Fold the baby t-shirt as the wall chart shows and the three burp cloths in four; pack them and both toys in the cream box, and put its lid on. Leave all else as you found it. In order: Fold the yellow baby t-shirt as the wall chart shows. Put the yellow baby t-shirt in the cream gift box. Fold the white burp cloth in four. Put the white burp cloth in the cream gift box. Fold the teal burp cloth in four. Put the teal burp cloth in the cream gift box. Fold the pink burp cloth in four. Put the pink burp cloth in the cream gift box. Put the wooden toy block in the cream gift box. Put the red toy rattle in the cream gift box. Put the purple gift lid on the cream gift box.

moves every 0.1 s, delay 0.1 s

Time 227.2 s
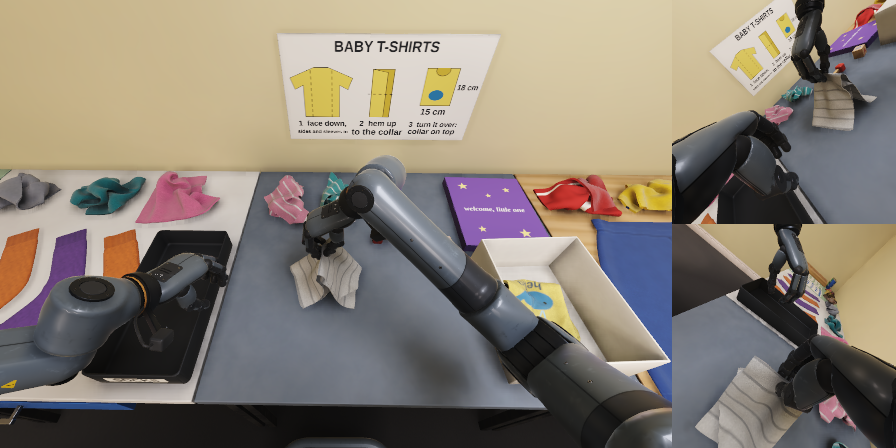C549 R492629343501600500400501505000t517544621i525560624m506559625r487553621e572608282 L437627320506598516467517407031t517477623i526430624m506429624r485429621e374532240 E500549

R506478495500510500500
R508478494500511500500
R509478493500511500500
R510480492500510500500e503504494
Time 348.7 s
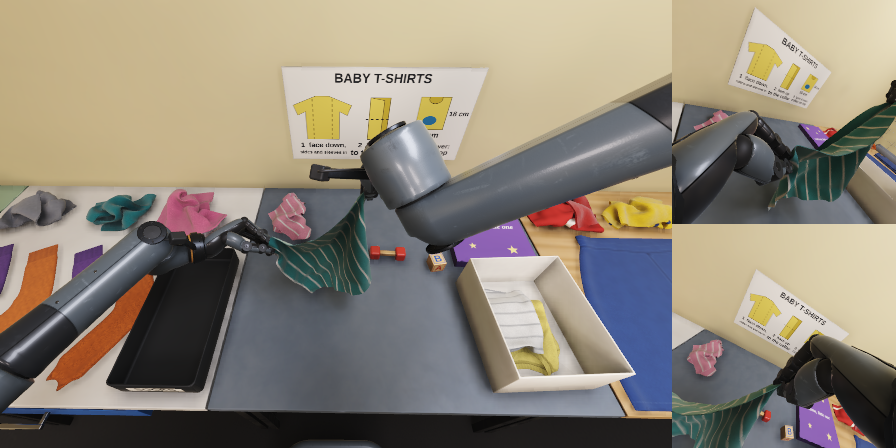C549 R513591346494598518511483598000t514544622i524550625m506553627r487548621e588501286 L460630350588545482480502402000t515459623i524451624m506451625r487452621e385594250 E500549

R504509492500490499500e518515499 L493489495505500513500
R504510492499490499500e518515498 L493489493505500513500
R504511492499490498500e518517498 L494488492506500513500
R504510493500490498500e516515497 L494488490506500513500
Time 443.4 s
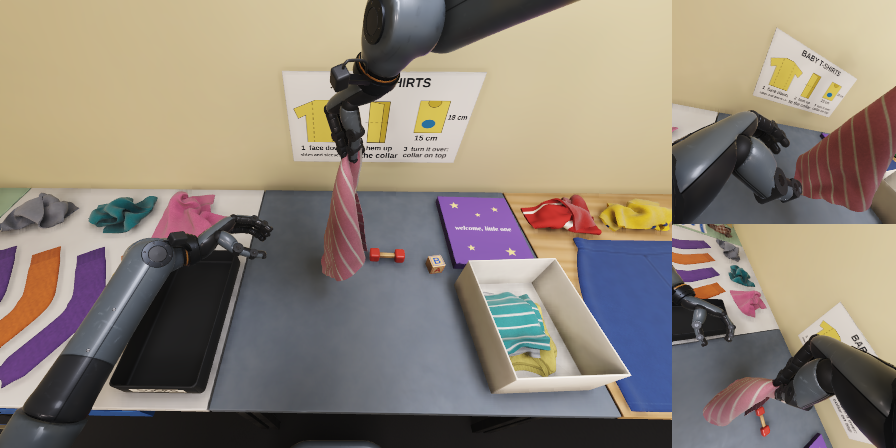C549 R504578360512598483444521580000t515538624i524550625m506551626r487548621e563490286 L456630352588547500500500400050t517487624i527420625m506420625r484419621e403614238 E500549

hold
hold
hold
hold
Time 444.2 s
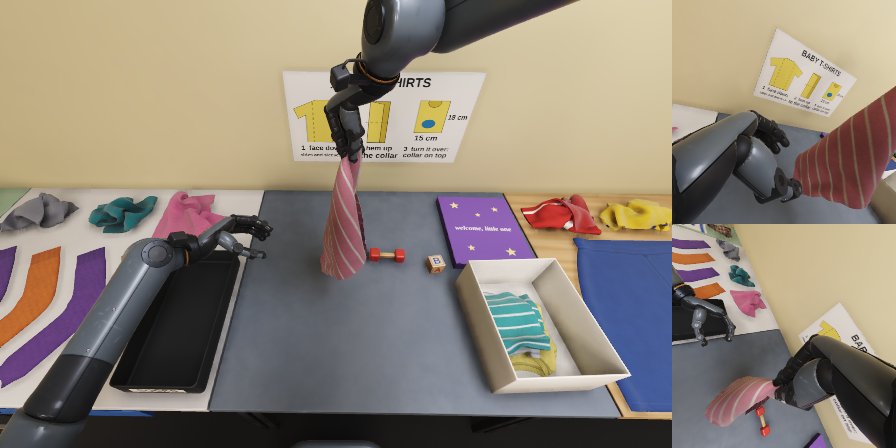C549 R504578360512598483444521580000t515538624i524550625m506551626r487548621e563490286 L456630352588547500500500400050t517487624i527420625m506420625r484419621e403614238 E500549

hold
hold
hold
hold
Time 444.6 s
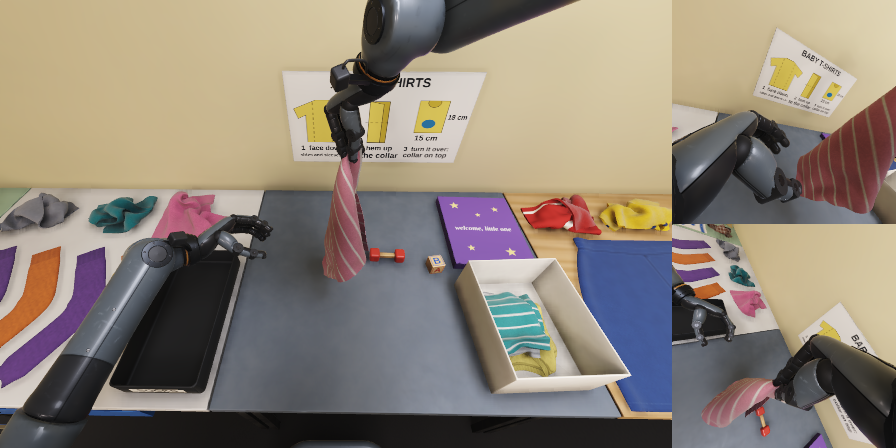C549 R504578360512598483444521580000t515538624i524550625m506551626r487548621e563490286 L456630352588547500500500400050t517487624i527420625m506420625r484419621e403614238 E500549

hold
hold
hold
hold
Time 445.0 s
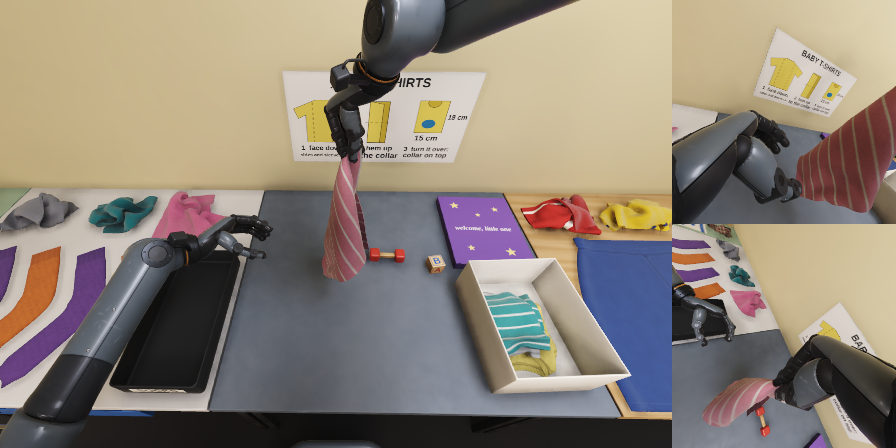C549 R504578360512598483444521580000t515538624i524550625m506551626r487548621e563490286 L456630352588547500500500400050t517487624i527420625m506420625r484419621e403614238 E500549

hold
hold
hold
hold
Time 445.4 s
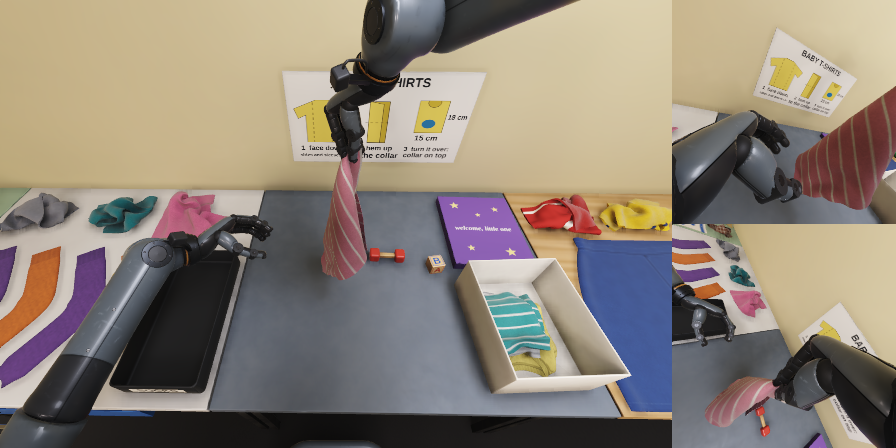C549 R504578360512598483444521580000t515538624i524550625m506551626r487548621e563490286 L456630352588547500500500400050t517487624i527420625m506420625r484419621e403614238 E500549

hold
hold
hold
hold
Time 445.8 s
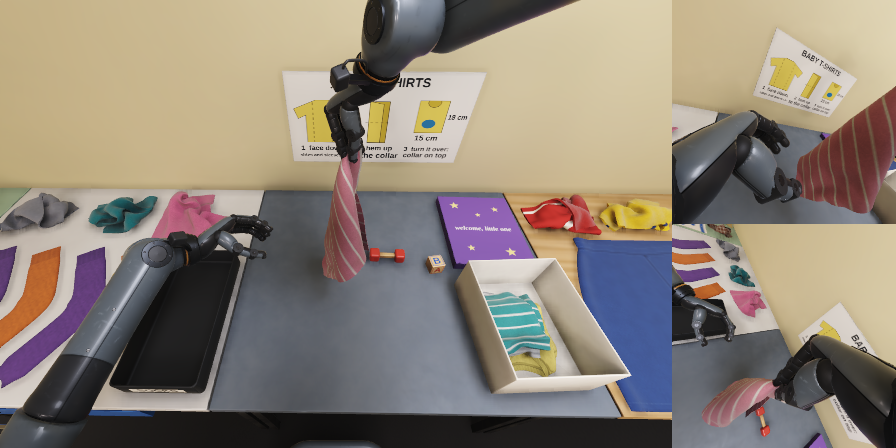C549 R504578360512598483444521580000t515538624i524550625m506551626r487548621e563490286 L456630352588547500500500400050t517487624i527420625m506420625r484419621e403614238 E500549

hold
hold
hold
hold
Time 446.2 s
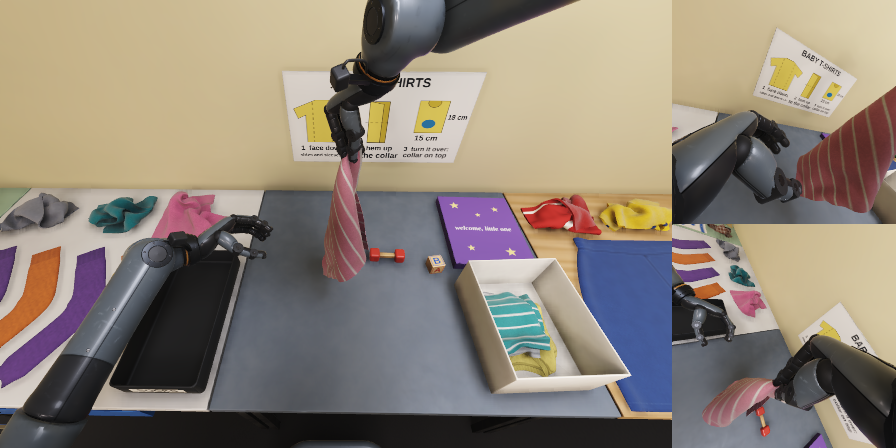C549 R504578360512598483444521580000t515538624i524550625m506551626r487548621e563490286 L456630352588547500500500400050t517487624i527420625m506420625r484419621e403614238 E500549

hold
hold
hold
R500499500501498500500
R500499499501497500500 L499501500
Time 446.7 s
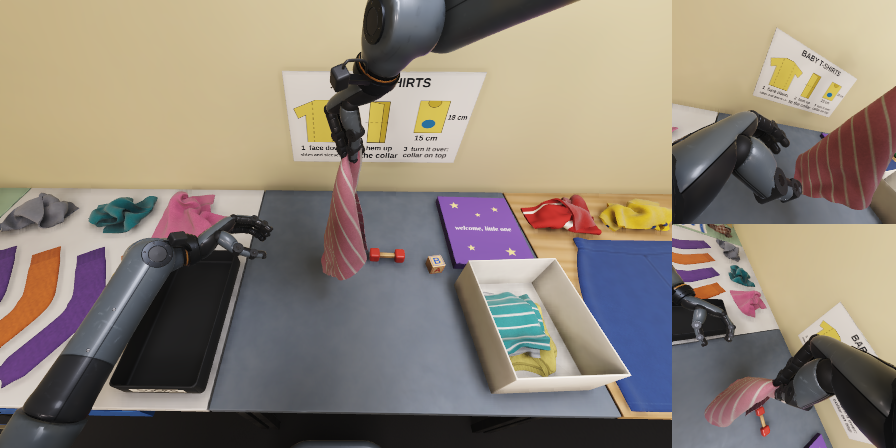C549 R504578360512598483443521580000t515538624i524550625m506551626r487548621e563490286 L456630352588547500500500400050t517487624i527420625m506420625r484419621e403614238 E500549

R500499499502495499500 L499502500500501499500
R500499499502493499500 L499502501
R500499499503491499500 L499502501500501499500
R500499499503490499500 L498502501
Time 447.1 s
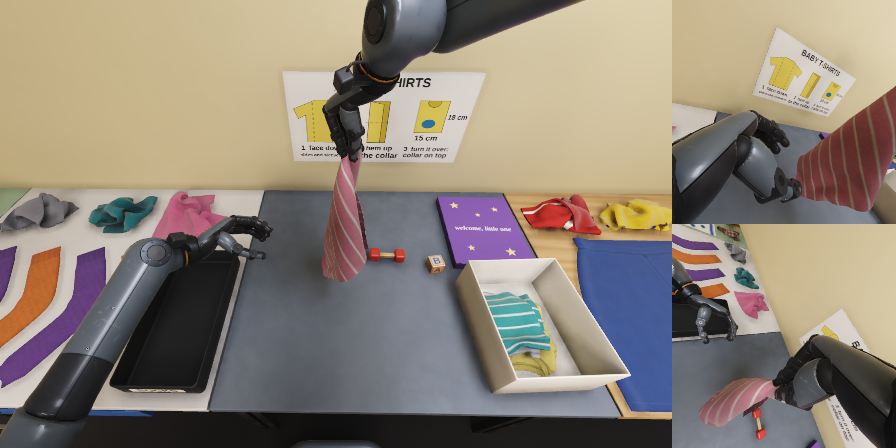C549 R504578360514598486438519576000t515538624i524550625m506551626r487548621e565490286 L456631353588547499499499400050t517487624i527420625m506420625r484419621e403614239 E500549

R500499498503490499500 L498503501500502500500
R500499498504490499500 L499503501500502500500
R499499498504490499500 L499503501
R500499498503490499500 L499503500500501499500
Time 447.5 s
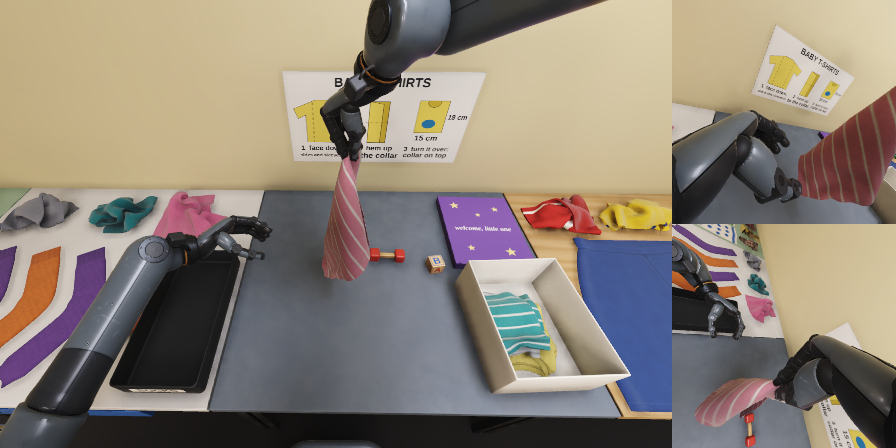C549 R504578360517598494427516567000t514539624i524549625m506551626r487548621e568491286 L455632353589546497497500400050t517487624i527420625m506420625r484419621e403614240 E500549

R500499498503490499500 L498503501500502499500
R500499498503490499500 L498503501
R500499498504490499500 L499502501500502500500
R500499498504489498500 L499503501500502500500
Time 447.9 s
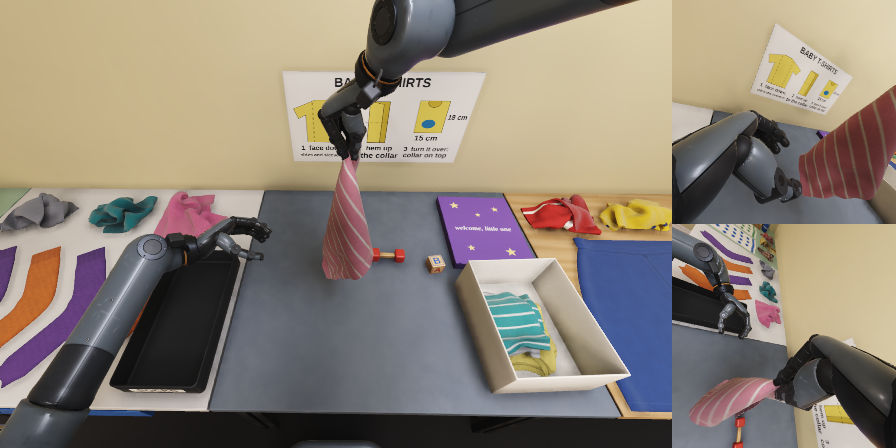C549 R504577359518598501418515556000t514539624i524549625m506552626r487548621e572493287 L454633353589545495495500400050t517487624i527420625m506420625r484419621e403614241 E500549

R500499498503490498500e510507503 L499503501
R500499498503490499500 L500503501500501499500
R500499498503490499500 L500503501500502499500
R500499498504490499500 L499503502
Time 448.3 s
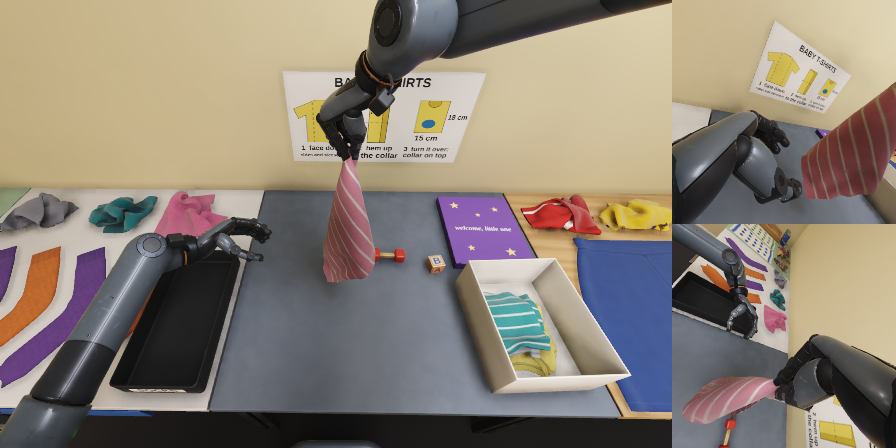C549 R504577359520598510411514543000t514539624i524549625m506552626r487548621e576495288 L454634354589545493492500400050t517487624i527420625m506420625r484419621e404614242 E500549

R500499498504490499500 L499502501500502500500
R500499498503490499500 L499503501
R500499497503490499500 L499503501500501500500
R501499498503490499500 L500503501501502500500
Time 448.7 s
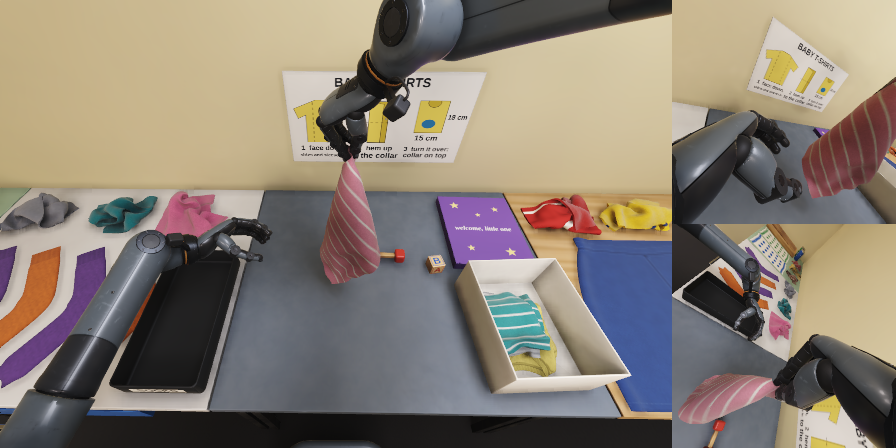C549 R504576358519597518406513530000t514539624i524549625m506552626r487548621e579497288 L454636354589544491490500401050t517487624i527420625m506420625r484419621e404614244 E500549

R501498498504490499500 L500502501
R500499498504490499500 L500503502500501499500
R500499498503490499500 L500503502500502499500
R500499498503490499500 L500503501
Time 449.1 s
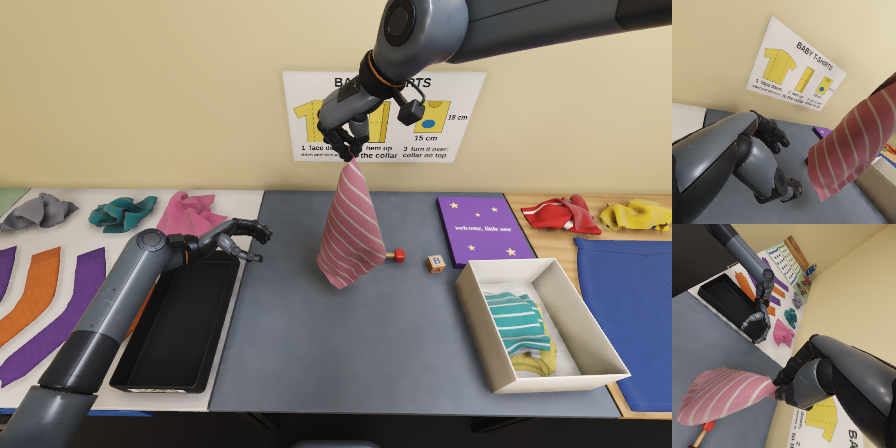C549 R504576358517595526402513516000t514539624i524549625m506552626r487548621e582500288 L454637355589544489488501401050t517487624i527420625m506420625r484419621e404614246 E500549

R501500498503490500500 L500503501500501500500
R501499497503489501500 L500503501499501499500
R501499498503489502500 L500502502499502499500
R501499498503490502500 L501502502
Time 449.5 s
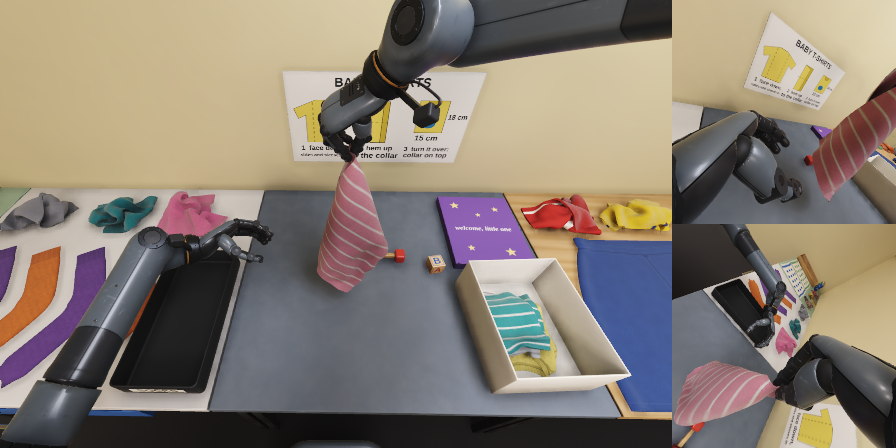C549 R504576357512594533401513501000t514539624i524549625m506552626r487548621e586503289 L454638355589543487486500401050t517487624i527420625m506420625r484419621e405614247 E500549

R502499498502490502500 L501503502500501500500
R501499498502490502500 L500503501500501499500
R501499498503490503500 L500503501500501499500
R501499498503490503500 L501503502500501499500
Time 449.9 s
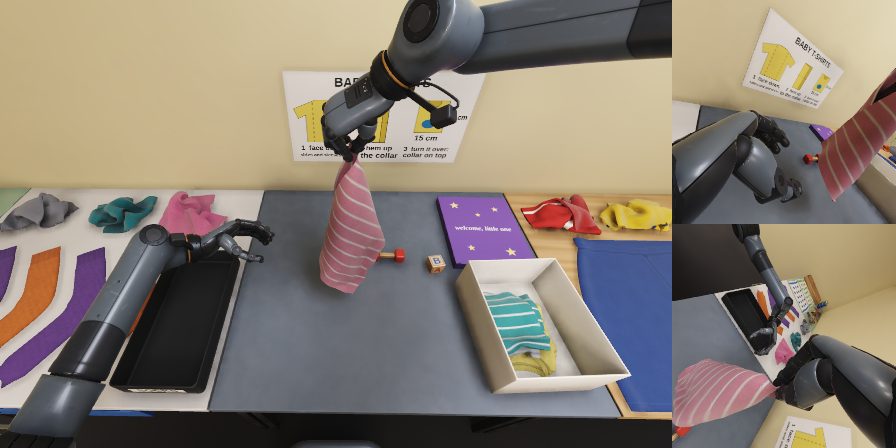C549 R504575356504593537401510486000t514539624i524549624m506552626r487548621e590507289 L454639356590542485484500401050t517487624i527420625m506420625r484419621e405614249 E500549

R502499498503490502500 L501503502500502499500
R501500498502490502500 L501502502
R501500498502490502500 L500503502500501500500
R501499498503490502500 L501503502500501500500
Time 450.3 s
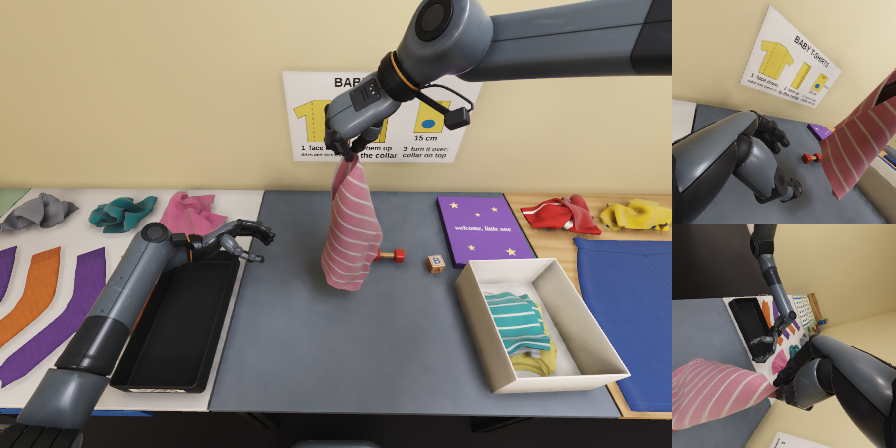C549 R504575356494591541404507472000t514539623i524549624m506552626r487548621e594512290 L454641357590541483482500402050t517487624i527420625m506420625r484419621e406614252 E500549

R501499497503490502500 L501503502500502499500
R501499497503489502500t508534483 L501503502
R501499498503489502500 L501503502500501499500
R501499498503490502500 L501502502500501499500
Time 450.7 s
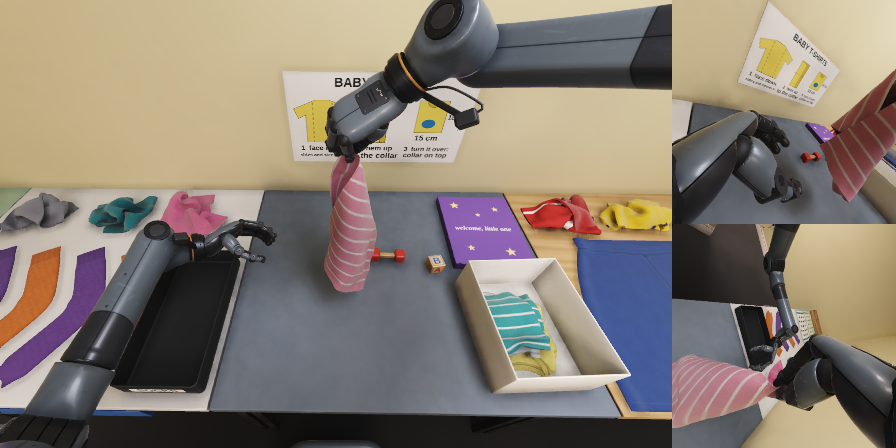C549 R504574355485589543410505457000t513539623i524549624m506552626r487548621e597516290 L454642358590540481479500402050t517487624i527420625m506420625r484419621e407614254 E500549

R501499498502490502500 L501502502
R501500498502490502500 L501503502500501500500
R501500498503490502500 L502503502500502500500
R501499497503490502500 L502503502499502499500
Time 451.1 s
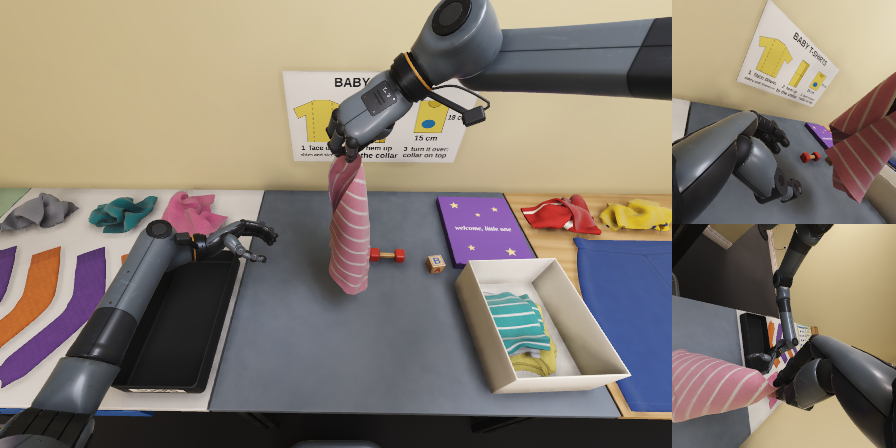C549 R504574354475587544417504444000t513540623i524549624m506553626r487548621e598519291 L455643359590539480478501402050t517487624i527420625m506420625r484419621e408614256 E500549

R501499498503490502500 L502503502
R501499498503490502500 L501502502500501499500
R501500498502491501500 L501502502
R501500498502492501500 L501502502500501500500
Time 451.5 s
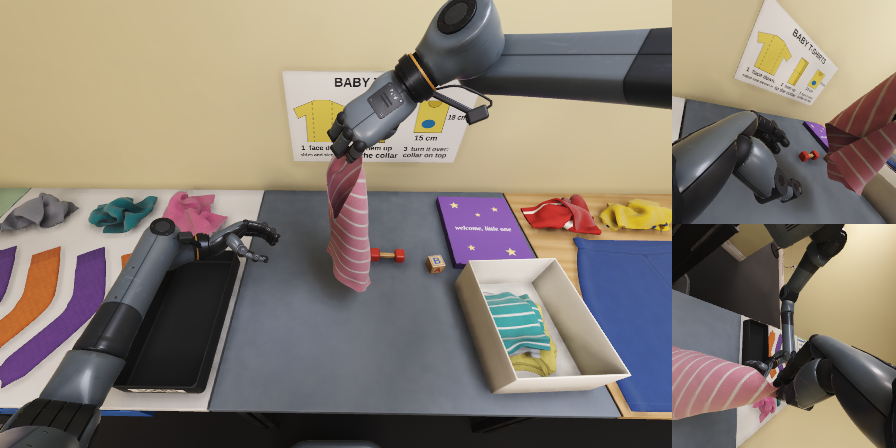C549 R505574353466584543426505433000t513540623i524549624m506553626r487548621e599522291 L456644360590538478476500403050t517487624i527420625m506420625r484419621e409614258 E500549

R500499498502494501500 L501502501500501500500
R500500499501496501500 L501501501
hold
R500500500500499500500
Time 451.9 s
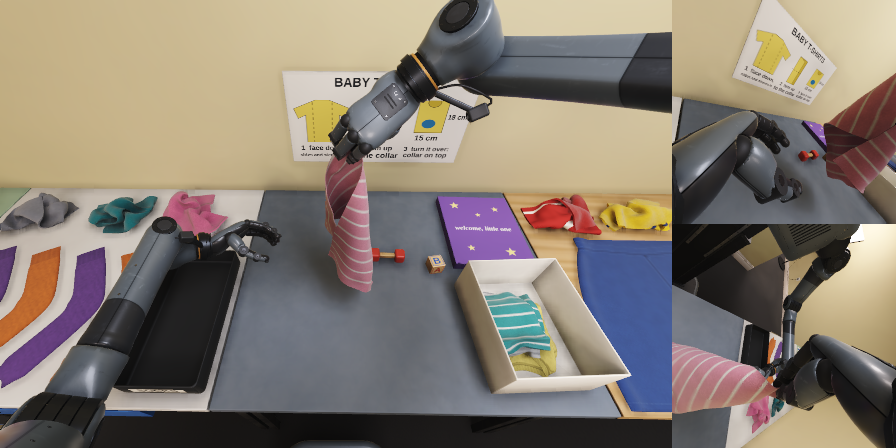C549 R505574352460582541433505426000t513540623i524549624m506553627r487548621e599523292 L456645360590537477475500403050t517487624i527420625m506420625r484419621e410613260 E500549

R500499500
hold
hold
hold
